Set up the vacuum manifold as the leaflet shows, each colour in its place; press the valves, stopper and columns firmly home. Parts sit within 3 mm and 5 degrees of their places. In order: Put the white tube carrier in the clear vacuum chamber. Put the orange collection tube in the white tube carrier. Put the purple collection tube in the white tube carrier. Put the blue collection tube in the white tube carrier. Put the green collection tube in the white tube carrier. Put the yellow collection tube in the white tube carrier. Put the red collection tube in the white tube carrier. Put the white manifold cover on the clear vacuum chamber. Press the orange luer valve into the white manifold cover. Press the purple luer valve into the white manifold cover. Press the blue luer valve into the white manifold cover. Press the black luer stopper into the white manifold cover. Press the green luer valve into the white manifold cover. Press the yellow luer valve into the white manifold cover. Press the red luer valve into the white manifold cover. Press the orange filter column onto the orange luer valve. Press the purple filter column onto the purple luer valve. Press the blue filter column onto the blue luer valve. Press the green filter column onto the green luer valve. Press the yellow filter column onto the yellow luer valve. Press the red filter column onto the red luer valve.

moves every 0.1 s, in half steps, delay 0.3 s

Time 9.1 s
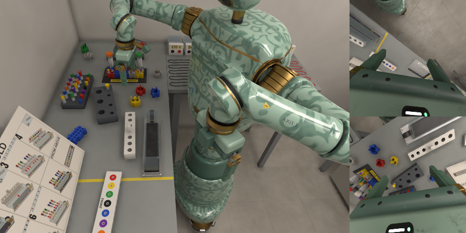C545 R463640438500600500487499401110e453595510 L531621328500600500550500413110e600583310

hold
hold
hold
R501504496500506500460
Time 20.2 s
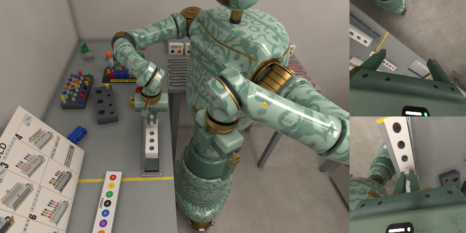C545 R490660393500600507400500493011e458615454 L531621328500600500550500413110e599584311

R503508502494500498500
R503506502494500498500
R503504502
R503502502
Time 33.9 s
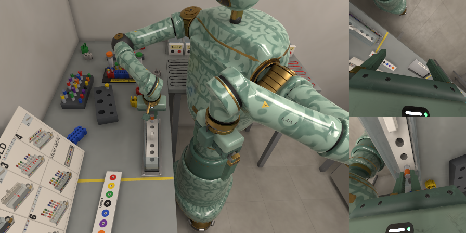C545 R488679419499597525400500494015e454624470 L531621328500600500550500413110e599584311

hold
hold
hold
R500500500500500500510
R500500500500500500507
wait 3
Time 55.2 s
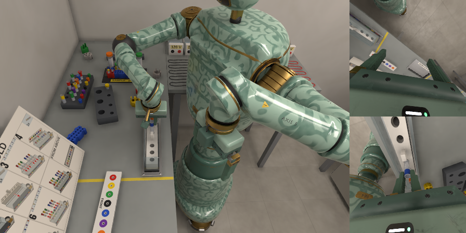C545 R489673403499597524400501494015e459619455 L531621328500600500550500413110e599583311

R499518502
R500510500
hold
hold
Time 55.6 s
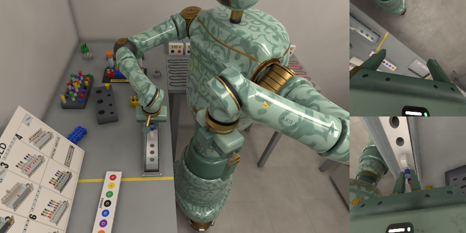C545 R489679403499597524400501494015e459622456 L531621328500600500550500413110e599583311

R500500500
hold
hold
hold
R502500501500500500510
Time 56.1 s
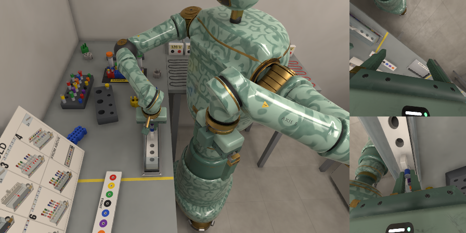C545 R489679403499597524400501494015e459622455 L531621328500600500550500413110e599583311

R502500501500500500507
hold
hold
R500498500
R500486500
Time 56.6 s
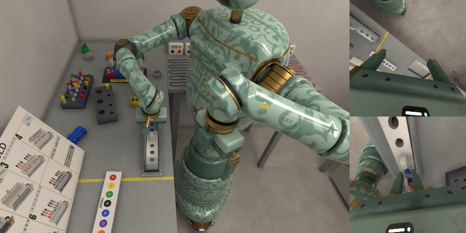C545 R489679403499597524400501494022e459622455 L531621328500600500550500413110e599583311

R499468502
R497442505
R489420509
R468426529500492500500
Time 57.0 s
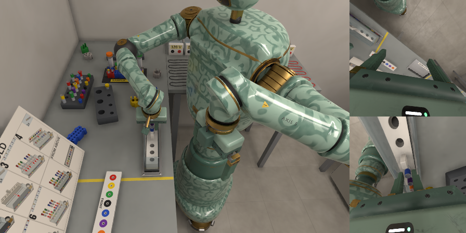C545 R489677403499597524400501494022e459620455 L531621328500600500550500413110e599583311

R441448549500482500500
R426472565501478498500e471468577
R418488572501478498500
R416498573502478501500
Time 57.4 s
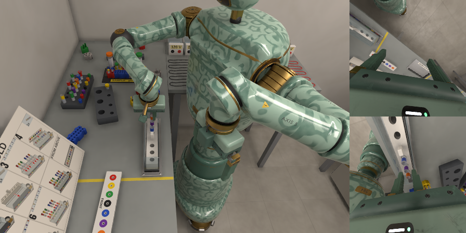C545 R484663407498597524400500490022e454609462 L531621328500600500550500413110e599583311

R418500572502476501500
R419498571502476501500
R417500571500478500500
R417500571500478500500
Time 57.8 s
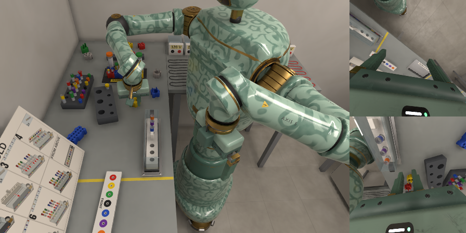C545 R466661421494597523403501474022e449604481 L531621328500600500550500413110e599583311

R417498571502478501500e506492579
R418498570502476501500
R418500570502476501500
R418498570500478500500
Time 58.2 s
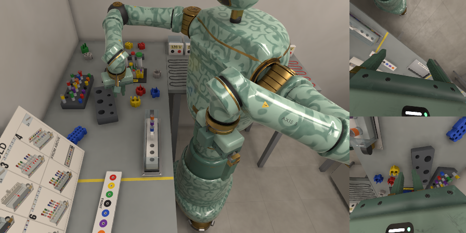C545 R448661436491597521409501458022e449601499 L531621328500600500550500413110e599583311

R418500572500478500500
R417498574501476503500
R419500571501476503500
R418500570502478501500
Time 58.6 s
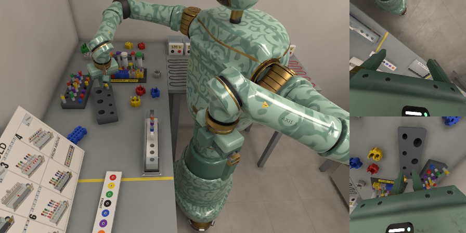C545 R430661451487597519418501443022e452599512 L531621328500600500550500413110e599584311

R418500570500478500500
R417498571500476500500
R417498571502476501500
R418500570502478501500
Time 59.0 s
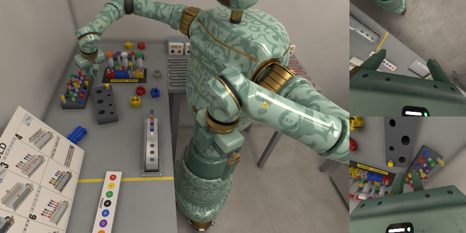C545 R412661466484597517429500430022e455599521 L531621328500600500550500413110e599584311

R421502569500478500500
R422510567499476502500
R424522564501474503500
R443546548502482501500
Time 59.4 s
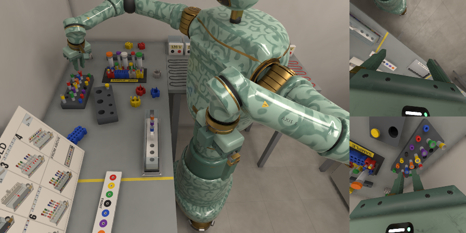C545 R394661480481597513442500419022e456600523 L531621328500600500550500413110e599584311

R465568527502492501500
R483564510
R496544502
R501524498
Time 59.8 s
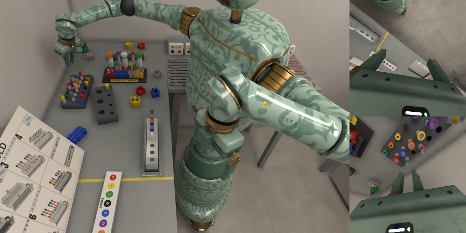C545 R379668492479597510454500411022e454605519 L531621328500600500550500413110e599584311

hold
hold
hold
hold
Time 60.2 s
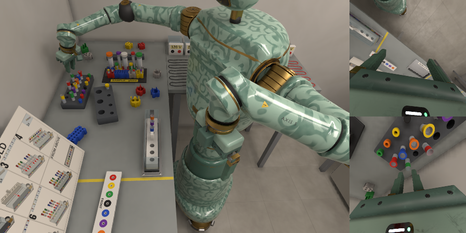C545 R378676493478597511454499411022e454608518 L531621328500600500550500413110e599583311

R500514500
R498530499498498499500
R498534499
R499528502
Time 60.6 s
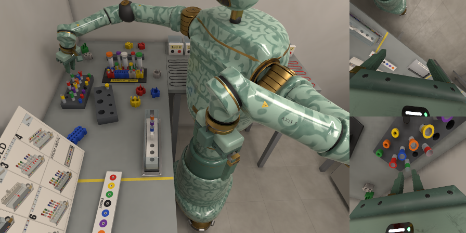C545 R378677493478597511454499411022e454609518 L531621328500600500550500413110e599583311

R500516500
hold
hold
hold
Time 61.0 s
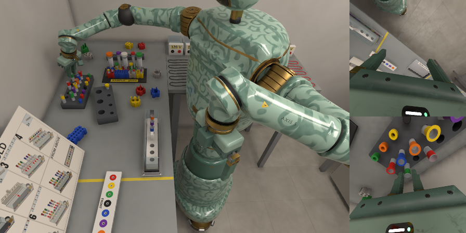C545 R377684493479597510455499411022e453612516 L531621328500600500550500413110e599583311

R502498501500500500490
hold
hold
hold
hold
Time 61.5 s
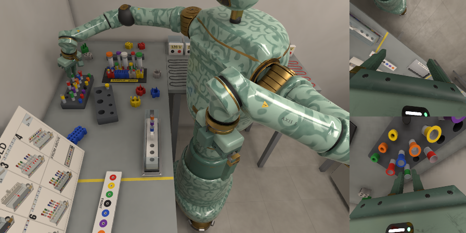C545 R378684493479597510455499411015e453612516 L531621328500600500550500413110e599583311

hold
R500490500
R500472500
R500448500
R500426500
R500412500500502500500
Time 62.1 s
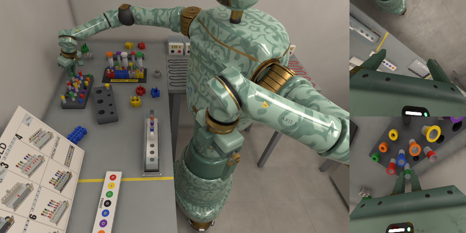C545 R377681493479597510455499411015e454610517 L531621328500600500550500413110e599583311

R502408501
R506408495
R516402484500502500500
R537418465500508500500
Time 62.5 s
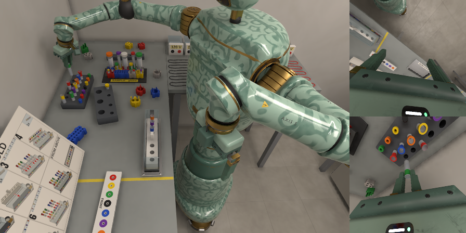C545 R377664493478597510455499411015e454602519 L531621328500600500550500413110e599583311

R559448443500518500500
R573478429501522498500
R579492421501524498500
R580500419498522499500
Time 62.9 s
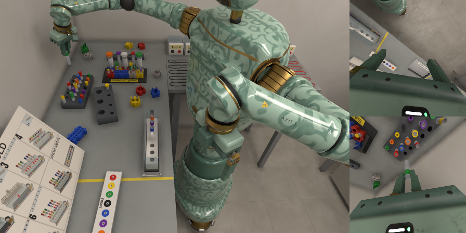C545 R385647486479597511449499414015e456595522 L531621328500600500550500413110e599583311

R583502419498522499500
R583502419498522499500
R584502417498522499500
R582502416500522500500
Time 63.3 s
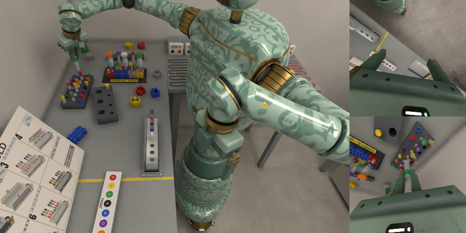C545 R402646470481597515436499423015e456593520 L531621328500600500550500413110e599583311

R583502419501522498500
R583500419499522497500
R583500419498522499500
R582500420498522499500
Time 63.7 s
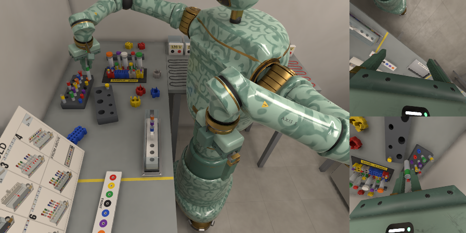C545 R420646453484597518424500435015e453591511 L531621328500600500550500413110e599583311

R581502422498522499500
R583502419498522499500
R580500419500522500500e495512416
R579500421500522500500e499518414
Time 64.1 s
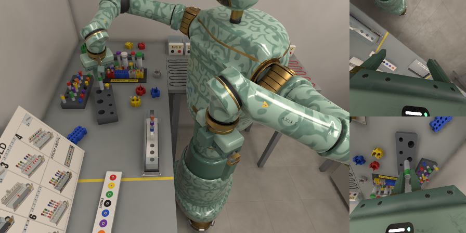C545 R437646436488597520414500448015e450591497 L531621328500600500550500413110e599583311

R581500422498522499500
R582500420498522499500
R582498420498522499500
R582500420500522500500
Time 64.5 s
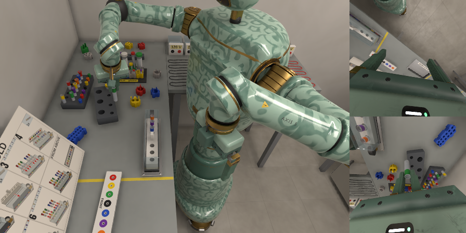C545 R455646419491597523407500463015e450594479 L531621328500600500550500413110e599584311

R582500420500522500500
R581502422498522499500
R581504422498522499500e541522416
R571524430498520499500e543536420
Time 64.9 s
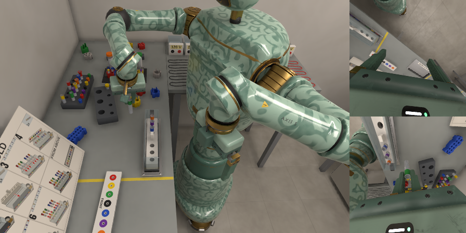C545 R473646403495597525402501479015e456596459 L531621328500600500550500413110e599584311

R556556447500514500500e537552440
R537580465499508502500
R515588486
R501576498
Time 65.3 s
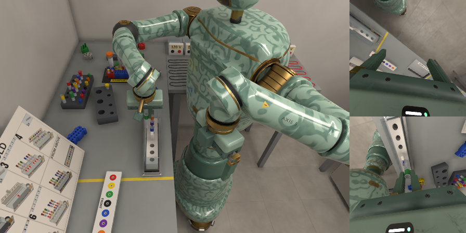C545 R488652388499597526400501493015e465603443 L531621328500600500550500413110e599583311

R498554503
R499530502
hold
R500502500
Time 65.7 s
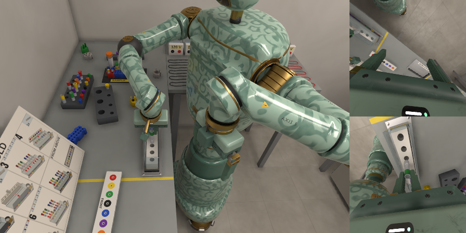C545 R490668386499597525400501495015e467613441 L531621328500600500550500413110e599584311

hold
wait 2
R502506501
R502512501
R500518500
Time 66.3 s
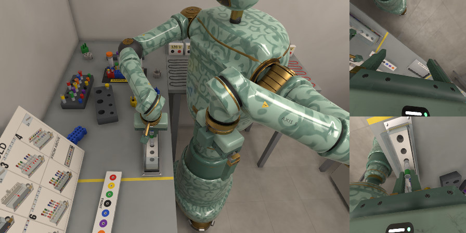C545 R490669386499597525400501494015e467614441 L531621328500600500550500413110e599584311

R500524500
R500528500
R502530501
R501528503
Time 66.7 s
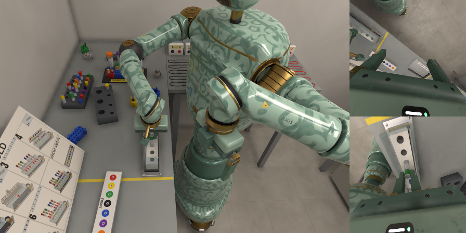C545 R490673386499597525400501494015e467617441 L531621328500600500550500413110e599584311

R499520502
R500510500
hold
hold
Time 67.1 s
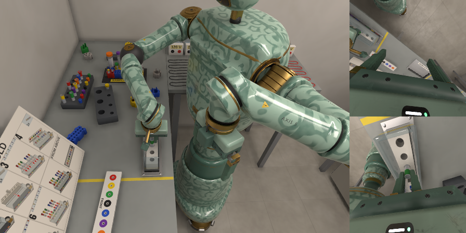C545 R490679386499597525400501494015e468620441 L531621328500600500550500413110e599584311

hold
R500500500
hold
hold
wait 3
